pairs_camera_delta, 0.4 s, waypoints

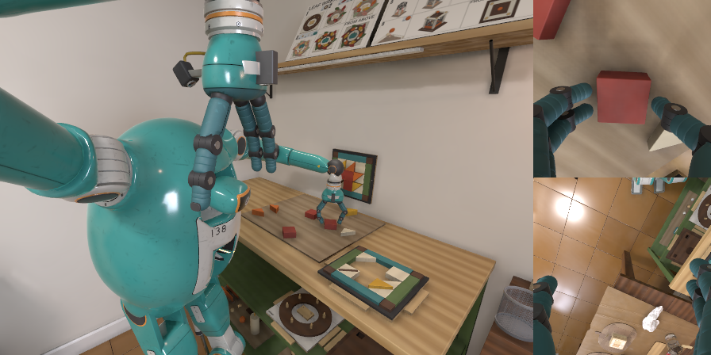R -33 -3 304, 0 96 29, 39 -26 88, 126, tips 0 -75 146, 12 74 147, -12 74 147. L 280 186 1103, -1 96 28, 98 6 -19, 58, tips 0 38 145, 12 -37 147, -12 -37 147. Base. Camera 534, 0 -96 -28

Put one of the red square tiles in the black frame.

R: position x=+0 y=+0 z=+0 | L: position x=+0 y=+4 z=+1 rotation rx=+0.0 ry=+0.0 rz=-0.1 grip=-10 thumb thumb_x=+0 thumb_y=-6 thumb_z=+0 index index_x=+0 index_y=+6 index_z=+0 middle middle_x=+0 middle_y=+6 middle_z=+0 | base forward=+0 left=+0 turn_left=+0.0
